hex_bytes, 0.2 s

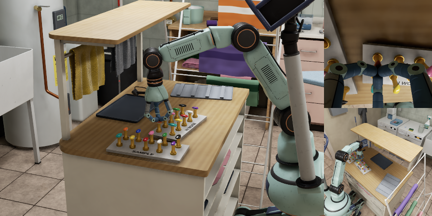R -8 690 1655, 10 99 -2, 79 -7 61, 3, tips 0 -10 131, 8 4 131, -8 4 131. Base. Camera 1600, 0 36 93, 100 0 0

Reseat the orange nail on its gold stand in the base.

7F8834758815826801E728007ED7FC8118167FB7ED80E807800800800
